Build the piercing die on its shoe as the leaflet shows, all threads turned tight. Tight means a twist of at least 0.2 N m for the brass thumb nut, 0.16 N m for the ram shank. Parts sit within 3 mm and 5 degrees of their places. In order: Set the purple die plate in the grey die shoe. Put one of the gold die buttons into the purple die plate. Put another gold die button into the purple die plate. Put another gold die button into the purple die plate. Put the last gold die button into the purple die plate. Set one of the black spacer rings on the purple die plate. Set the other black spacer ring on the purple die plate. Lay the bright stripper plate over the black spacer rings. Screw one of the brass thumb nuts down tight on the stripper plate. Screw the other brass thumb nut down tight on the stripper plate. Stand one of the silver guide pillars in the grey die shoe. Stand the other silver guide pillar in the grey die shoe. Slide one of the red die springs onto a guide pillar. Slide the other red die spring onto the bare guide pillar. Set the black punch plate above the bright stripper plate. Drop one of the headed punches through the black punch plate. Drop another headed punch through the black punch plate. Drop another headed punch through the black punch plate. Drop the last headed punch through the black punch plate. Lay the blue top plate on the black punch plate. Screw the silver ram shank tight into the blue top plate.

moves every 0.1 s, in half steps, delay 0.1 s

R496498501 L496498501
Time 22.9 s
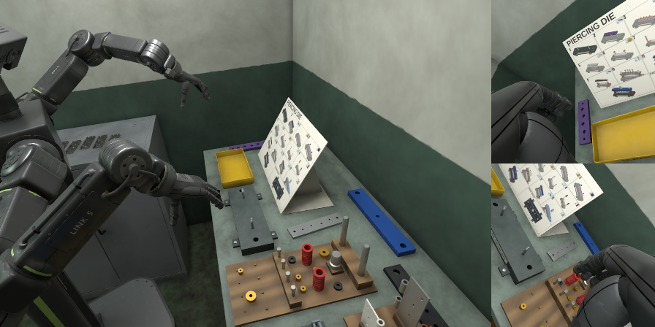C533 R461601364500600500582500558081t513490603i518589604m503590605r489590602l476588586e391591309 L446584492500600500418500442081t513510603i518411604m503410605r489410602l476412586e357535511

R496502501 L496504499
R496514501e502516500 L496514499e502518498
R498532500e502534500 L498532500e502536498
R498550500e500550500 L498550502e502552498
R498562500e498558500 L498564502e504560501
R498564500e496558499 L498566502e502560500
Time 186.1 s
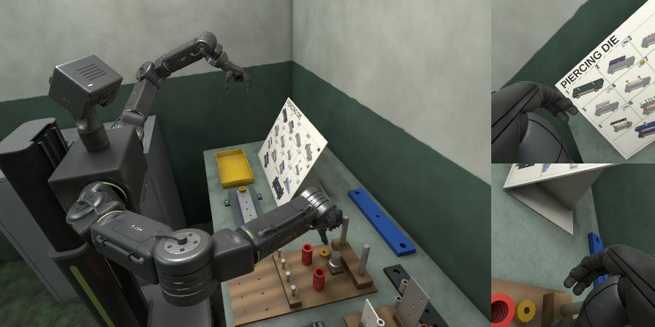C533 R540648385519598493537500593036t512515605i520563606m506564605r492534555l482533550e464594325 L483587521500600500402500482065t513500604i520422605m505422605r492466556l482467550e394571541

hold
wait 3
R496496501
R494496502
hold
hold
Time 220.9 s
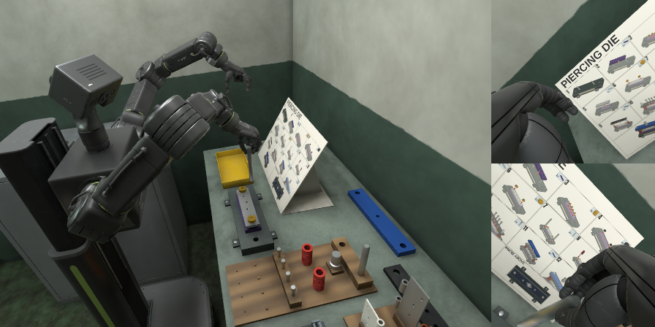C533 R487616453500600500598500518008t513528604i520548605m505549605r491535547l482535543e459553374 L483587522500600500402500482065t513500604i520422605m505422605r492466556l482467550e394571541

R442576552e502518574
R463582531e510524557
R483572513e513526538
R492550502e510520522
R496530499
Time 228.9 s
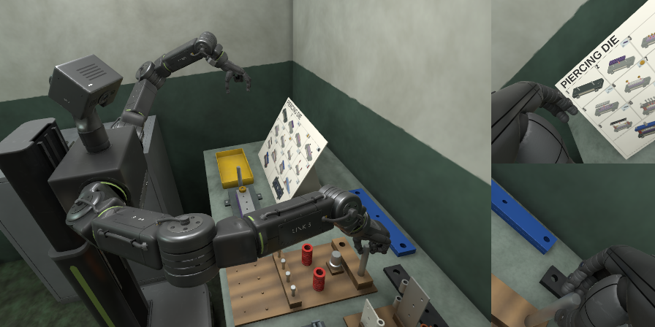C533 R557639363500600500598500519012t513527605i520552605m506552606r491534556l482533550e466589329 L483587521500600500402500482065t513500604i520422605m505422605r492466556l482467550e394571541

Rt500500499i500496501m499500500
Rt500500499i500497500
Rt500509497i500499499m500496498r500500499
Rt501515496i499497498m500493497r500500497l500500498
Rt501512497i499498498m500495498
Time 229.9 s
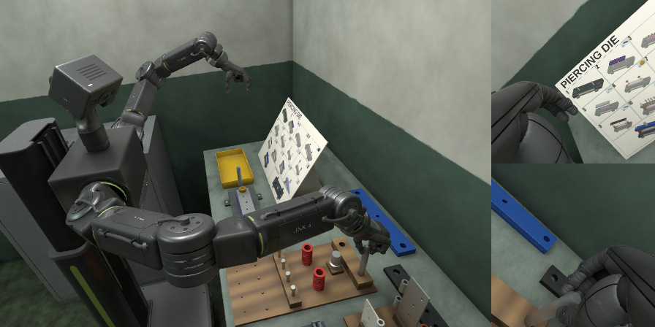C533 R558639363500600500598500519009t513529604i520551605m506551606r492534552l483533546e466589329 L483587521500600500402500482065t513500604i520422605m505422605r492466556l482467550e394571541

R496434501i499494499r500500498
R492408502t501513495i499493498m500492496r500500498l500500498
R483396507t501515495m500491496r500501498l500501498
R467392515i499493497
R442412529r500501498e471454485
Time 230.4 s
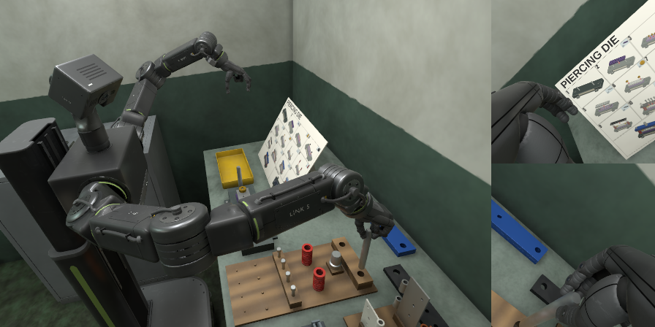C533 R556622364500600500598500519008t513529605i520551605m505550605r492534549l482534544e464582329 L483587521500600500402500482065t513500604i520422605m505422605r492466556l482467550e394571541

R413442545l500501499
R391474557
R380504562
R377520563r500501499
R375530564e466492468
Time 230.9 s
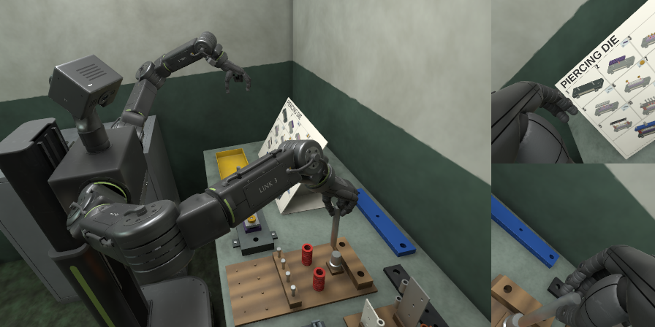C533 R535617375501600500598499518008t513529605i520551605m505550605r492535547l482535543e455576321 L483587521500600500402500482065t513500604i520422605m505422605r492466556l482467550e394571541

R375532566e473490478
R375532566
R375532566
R375532566
R377532563
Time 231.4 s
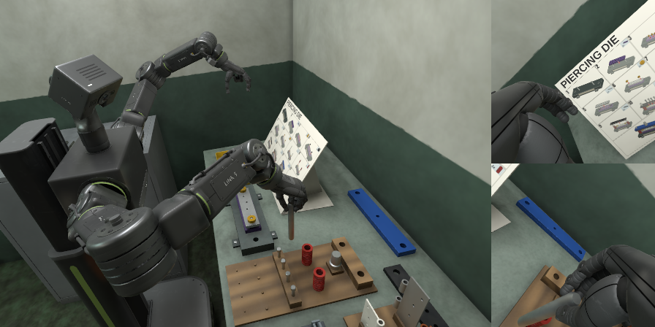C533 R511623389501600500598499518008t513529605i520551605m505550605r492536547l482535542e450575317 L483587521500600500402500482065t513500604i520422605m505422605r492466556l482467550e394571541

R378534563e508480521
R397534554e511478524
R425538537
R456534521
R478526510
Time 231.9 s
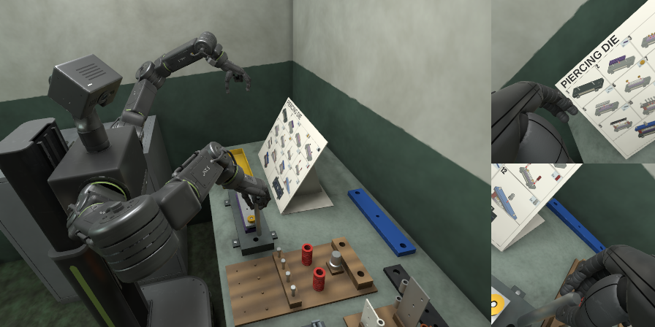C533 R492631399501600500598499519008t513529605i520551605m505550605r492536547l482535542e452572321 L483587521500600500402500482065t513500604i520422605m505422605r492466556l482467550e394571541

R490514503
hold
hold
hold
R496500499498500501500
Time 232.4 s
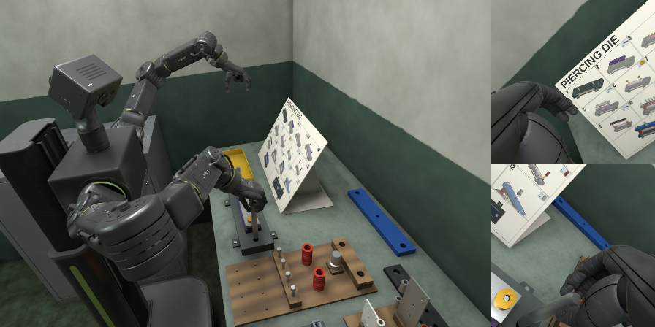C533 R491633399500600500598500519008t513529605i520551605m505550605r492536547l482535542e453572321 L483587521500600500402500482065t513500604i520422605m505422605r492466556l482467550e394571541

R496500499496500501500
R496502499
R496502501
R498506501
R498512499
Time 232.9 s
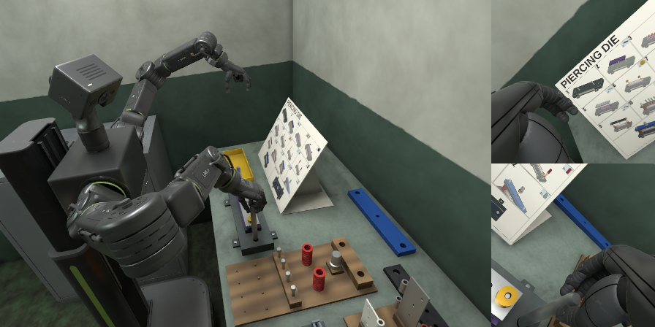C533 R490633399499600498598501519008t513529605i520551605m505550605r492536547l482535542e453572322 L483587521500600500402500482065t513500604i520422605m505422605r492466556l482467550e394571541

R498522499
R498530499
R498530499
R498524499
R498514499
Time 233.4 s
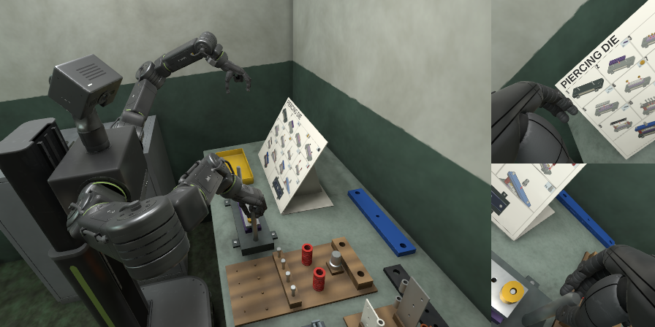C533 R490639399499600498598501519008t513529605i520551605m505550605r492536547l482535542e455574323 L483587521500600500402500482065t513500604i520422605m505422605r492466556l482467550e394571541

hold
hold
hold
Rt501508498i499497499m500495498
Rt500501500i500499500m500499500
Rt500499500i500501500m500501500
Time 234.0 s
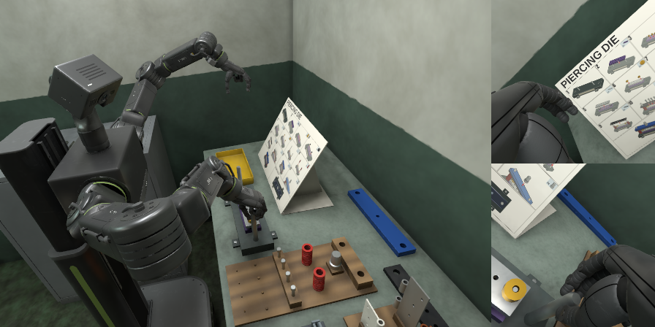C533 R490640399499600499598501519009t513529605i520551605m505550605r492536547l482535542e456575323 L483587521500600500402500482065t513500604i520422605m505422605r492466556l482467550e394571541

Rt500499500i500502500m500502500
Rt500498500i500503500m500503500
R500494500t500498500i500503500m500503500
R498476501t500492499i500508500m500507499r500500502l500500502
R501454498t500498499i500502500m500501499r500499503l500499503e484480496
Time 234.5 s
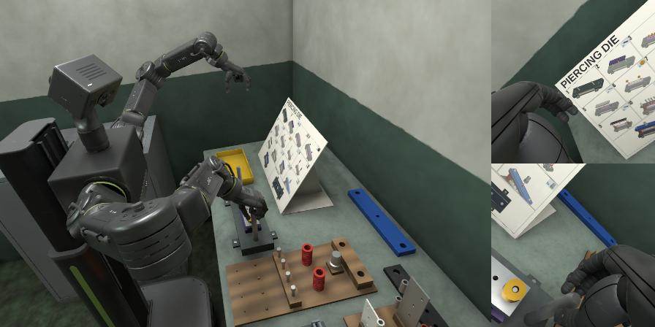C533 R491639399499600499598501519018t513525605i520556605m505555605r492536547l482535543e455574323 L483587521500600500402500482065t513500604i520422605m505422605r492466556l482467550e394571541

R518438489t500494500i500506501m500505500r500498506l500498505e476478488
R539436477t500491500i500509500m500509500r500499505
R568466462t500490500m500510500r500500503l500500503
R592504450502500499500i500505500r500500502l500500502
R608534441r500500502l501500502
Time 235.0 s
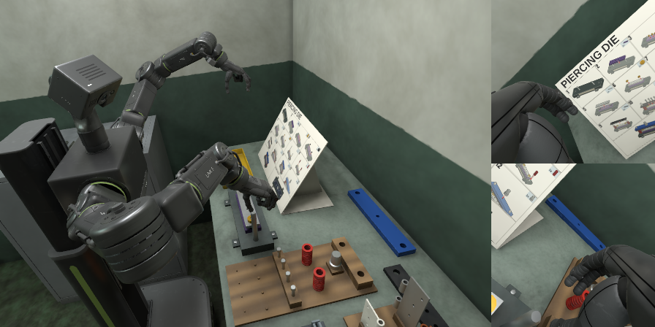C533 R500630395499600499598501519040t513514605i520566605m505566605r492534553l482533548e452574319 L483587521500600500402500482065t513500604i520422605m505422605r492466556l482467550e394571541

R613546437e514554484
R609546438r500500502
R600542443
R581534455
R557524467501500498500
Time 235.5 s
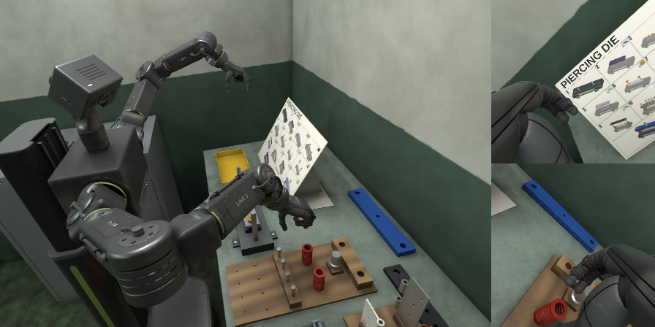C533 R522639383499600500598501519041t513512604i520566606m505566605r492534556l482533550e455582318 L483587521500600500402500482065t513500604i520422605m505422605r492466556l482467550e394571541

R532514481
hold
hold
hold
hold
R498516501
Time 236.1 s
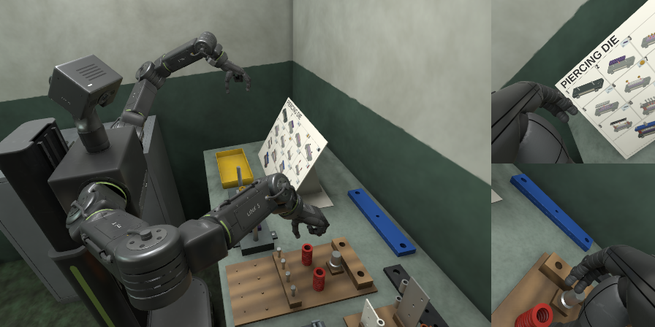C533 R526641380500600500598500519041t513512604i520566606m505566605r492534556l482533550e455584318 L483587521500600500402500482065t513500604i520422605m505422605r492466556l482467550e394571541

R498534501499502498500
R498554501
R498564501
R498562499e513536503
R498552499t500503500i500497500m500498500e511534501
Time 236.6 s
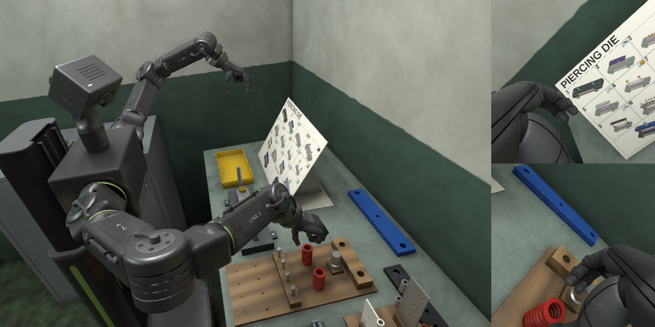C533 R526650381500600500598500518041t513512604i520566606m505566605r492534556l482533550e457587318 L483587521500600500402500482065t513500604i520422605m505422605r492466556l482467550e394571541

R498534499t500505500i500495500m500495500
R498520499i500494500
R498510499t500504500i500494500m500495500
Rt500504500i500494500m500495500
Rt499504500i500494500
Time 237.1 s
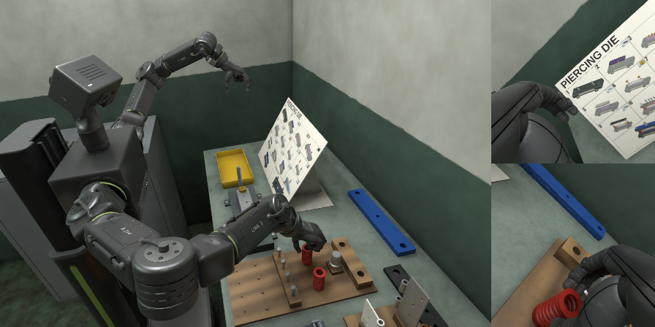C533 R526656381500600500598500518029t513518605i520559606m505560605r492534556l482533550e458592318 L483587521500600500402500482065t513500604i520422605m505422605r492466556l482467550e394571541

Rt499504500i500494500m500495500
Rt500504500m500496500
Rt500499500i499499499m500495500
Rt501505499i499496499m500499500r500500499
Rt501511497i499494498m500498498r500500498l500500499
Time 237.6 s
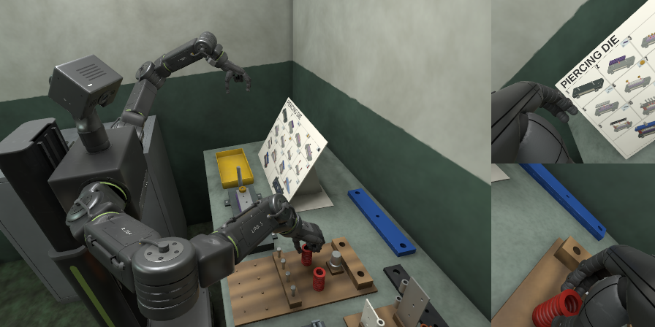C533 R526656381500600500598500518024t512519605i520555605m505556606r492534556l482533550e458592318 L483587521500600500402500482065t513500604i520422605m505422605r492466556l482467550e394571541

Rt501515496i499493498m500497498r500500497l500500498
Rt501513497m500496498
R500496500i499493498m500495498r500500498l501500498
R500492500r500500498l501500498
R498478501t502512497m500494498r500500498
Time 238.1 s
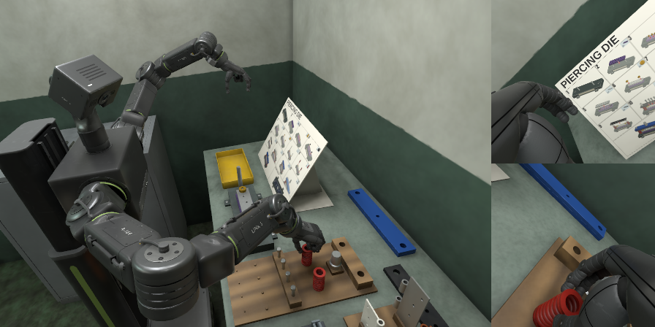C533 R526656381500600500598500518022t512521604i520554605m505556605r492534552l483533547e458591318 L483587521500600500402500482065t513500604i520422605m505422605r492466556l482467550e394571541

R498458501
R486440516t502513497i498492498r500500498l500500498
R469432546r500500498
R451434578t502514497r499500498l500500498e515460531
R439442602i499492498r499501498l500501499e526456549
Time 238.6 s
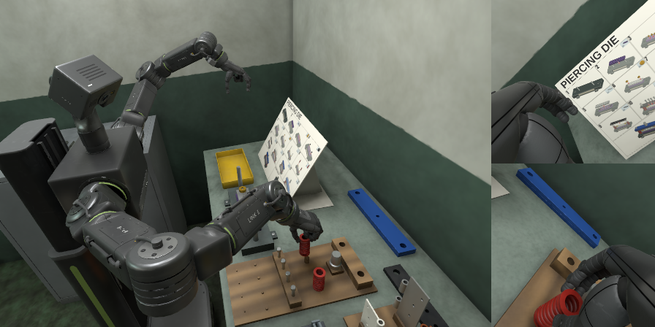C533 R523645386501600500598499518021t512521604i520554606m505556605r492534549l483533544e458587320 L483587521500600500402500482065t513500604i520422605m505422605r492466556l482467550e394571541

R432450614e532452562
R428454620e534452571
R426454620r500501499l500501499
R425454618
R427456618e525442597
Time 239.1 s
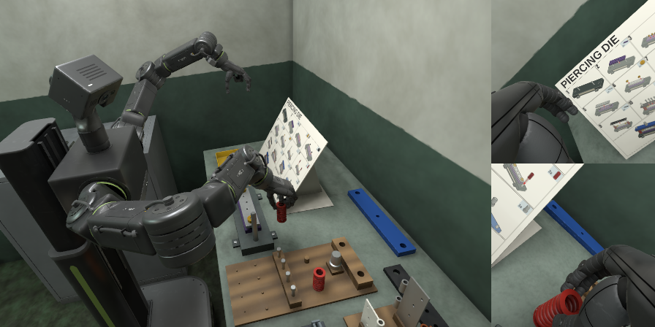C533 R509635411501600500598499518021t512521604i520554606m505556605r492535548l482535543e465577334 L483587521500600500402500482065t513500604i520422605m505422605r492466556l482467550e394571541

R428456620e512426611
R428456620e496412619
R427456618e488420622
R427454618e474422623
R429454617e473438620
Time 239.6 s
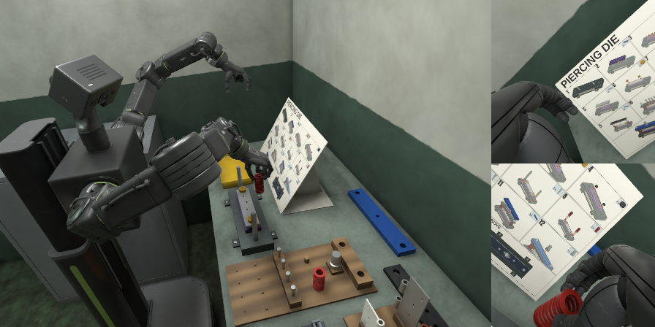C533 R494627436501600499598499518021t512521604i520554606m505556605r492535548l482535543e465561358 L483587521500600500402500482065t513500604i520422605m505422605r492466556l482467550e394571541

R428456615e472454616
R428456614501498502500e471466612
R438470598e463468599
R453490571e468476578
R472508541e479488550
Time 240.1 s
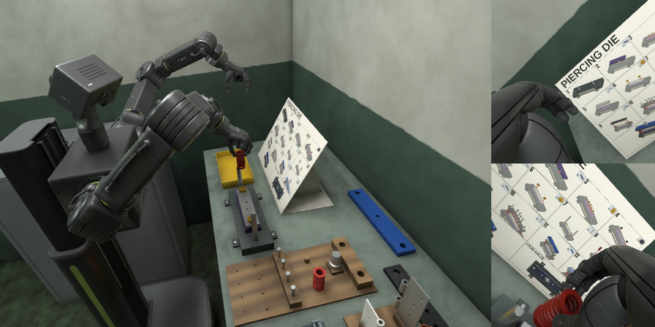C533 R481620458500600499598500519021t512521604i520554606m505556605r492535548l482535543e458553381 L483587522500600500402500482065t513500604i520422605m505422605r492466556l482467550e394571541

R486510518502500499500
R493506506
hold
R498500499
hold
hold
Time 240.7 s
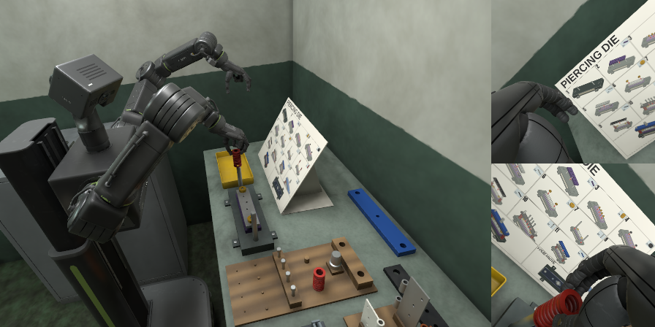C533 R479621461500600500598500519021t512521604i520554606m505556605r492535548l482535543e456552384 L483587521500600500402500482065t513500604i520422605m505422605r492466556l482467550e394571541

hold
hold
hold
R499498496
R498498494
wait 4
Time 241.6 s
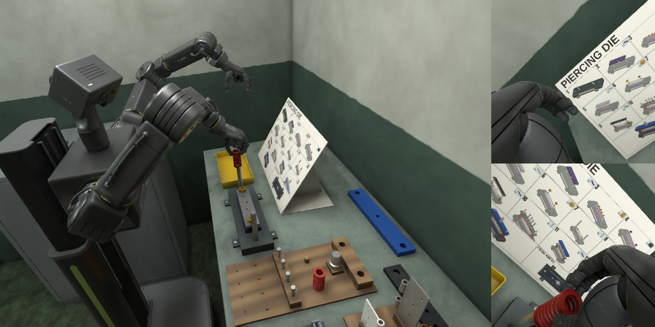C533 R479621460500600500598500519021t512521604i520554606m505556605r492535548l482535543e456552384 L483587521500600500402500482065t513500604i520422605m505422605r492466556l482467550e394571541

R500500500504500499500
R501502502
R501504502504500499500
R498504501
R498508499502500499500
R498512499
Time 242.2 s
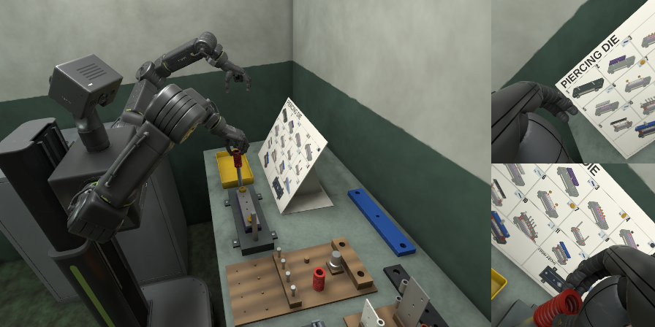C533 R479623461500600502598499519021t512521604i520554606m505556605r492535548l482535543e457553384 L483587521500600500402500482065t513500604i520422605m505422605r492466556l482467550e394571541

R497524497
R499536496
R499548496
R499556498
R498558499
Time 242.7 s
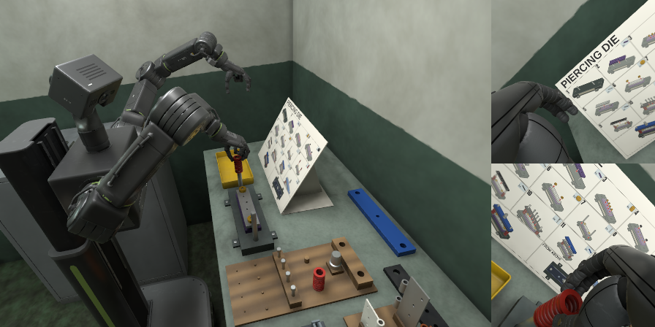C533 R479630461500600502598499519021t512521604i520554606m505556605r492535548l482535543e459556386 L483587521500600500402500482065t513500604i520422605m505422605r492466556l482467550e394571541

R498560499
R497560497
R497560497e528544513
R499558496e536556509
R499556498e540564503
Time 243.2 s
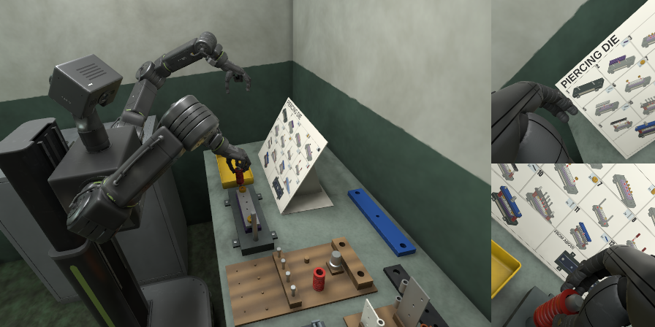C533 R479643461501600502598499519021t512521604i520554606m505556605r492535548l482535543e464563389 L483587521500600500402500482065t513500604i520422605m505422605r492466556l482467550e394571541

R499548498e531552506
R499536498
R497520497
hold
hold
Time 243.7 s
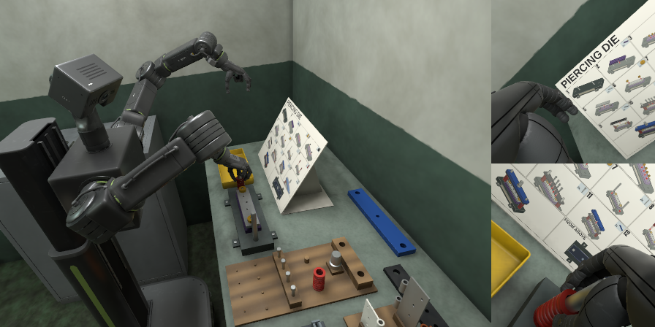C533 R480650461501600502598499519021t512521604i520554606m505556605r492535548l482535543e468570390 L483587521500600500402500482065t513500604i520422605m505422605r492466556l482467550e394571541

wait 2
Rt501507498i499496499m500497499
R499496498t500499500i500499500m500499500
Ri500501500m500501500
Rt500499500i500502500m500502500
R498498499t500499500i500503500m500503500
R498494499t500498500i500503500m500503500
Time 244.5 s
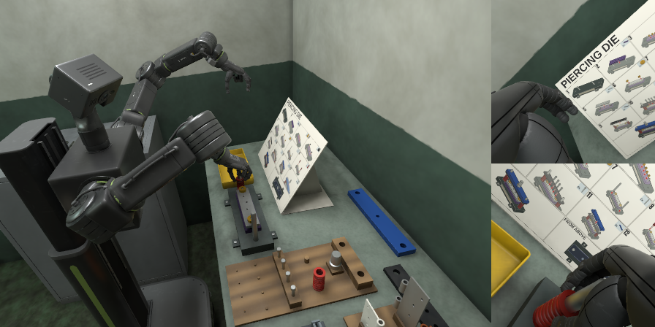C533 R480650461501600502598499519026t512519605i520556606m506558605r492535548l482535543e468570390 L483587521500600500402500482065t513500604i520422605m505422605r492466556l482467550e394571541

R499476498t500493500i500510500m500508500r500499502l500500502
R504456491i500510499r500499505l500499503
R518452460l500498505
R535460424m500502500e502476418
R550476395i499501500r500500502l500500502e505482393
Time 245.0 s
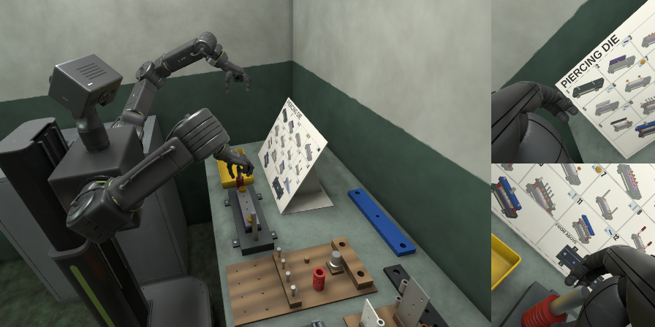C533 R482644456501600502598499519042t512512605i521567605m506566605r492534552l482533548e468566383 L483587522500600500402500482065t513500604i520422605m505422605r492466556l482467550e394571541

R558486380r500500502l501500501e504490381
R561494375498500501500l501500501e501500377
R560496373r500500502e495506377
R560498373l500500501e488510377
R560498373l500500501e481514379
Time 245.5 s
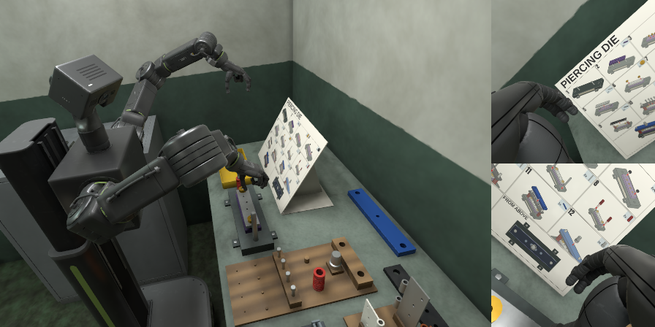C533 R495642431500600502598499519042t512512605i520567605m506566605r492534555l482533549e467566357 L483587521500600500402500482065t513500604i520422605m505422605r492466556l482467550e394571541

R560496373e477522380
R560498373e474542378
R561496375e474562376
R562498373e468568384
R562498373e461562397
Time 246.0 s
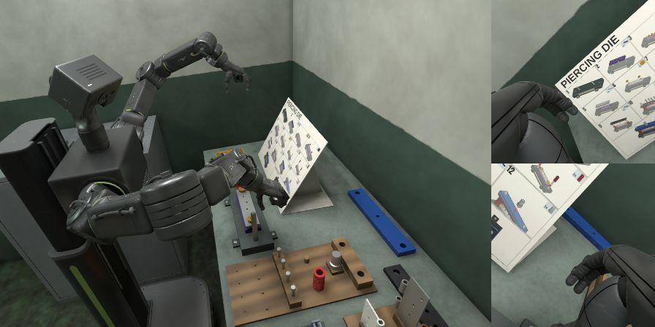C533 R508641406500600502598499519042t512512605i520567605m506566605r492534555l482533550e462574331 L483587521500600500402500482065t513500604i520422605m505422605r492466556l482467550e394571541

R562498373498500499500e458562408
R562498373
R560496373
R560498373498500501500
R559496378
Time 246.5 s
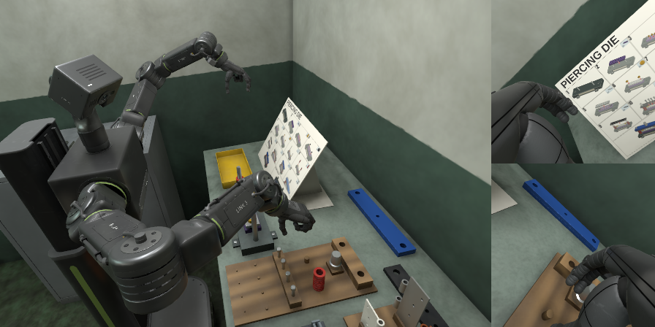C533 R521641379500600501598500519042t512512605i520567605m506566605r492534555l482533550e452585314 L483587521500600500402500482065t513500604i520422605m505422605r492466556l482467550e394571541

R553496392
R545496409
R532498435e489508489
R519498457e495500495
hold
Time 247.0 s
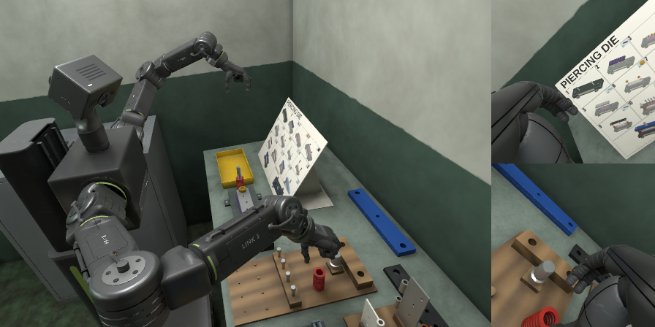C533 R530641362500600501598500519042t512512605i520567605m506566605r492534555l482533550e448589310 L483587521500600500402500482065t513500604i520422605m505422605r492466556l482467550e394571541

R502498491
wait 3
R498498501
hold
R499498502
R499498502
R497498503
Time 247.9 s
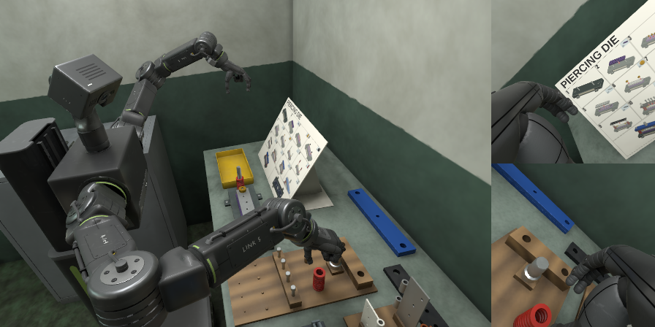C533 R530641361500600500598500519042t512512605i520567605m506566605r492534555l482533550e448589310 L483587521500600500402500482065t513500604i520422605m505422605r492466556l482467550e394571541

hold
hold
R498498501
hold
R500502500
R498516499
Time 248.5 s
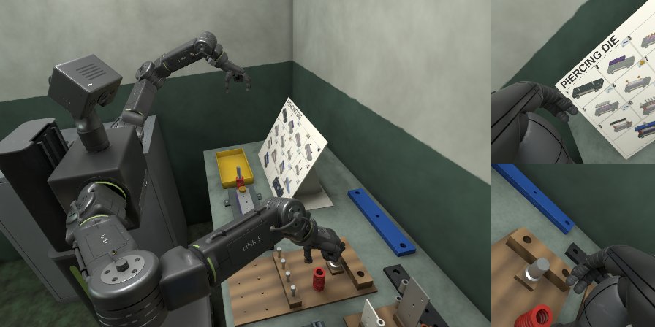C533 R530641361500600500598500519042t512512605i520567605m506566605r492534555l482533550e448589310 L483587521500600500402500482065t513500604i520422605m505422605r492466556l482467550e394571541

R498534499e506520500
R496552499498502501500e508528500
R498564499e511526503
R498562499e509524502
R498552499t501503500i500498500m500498500e507516502
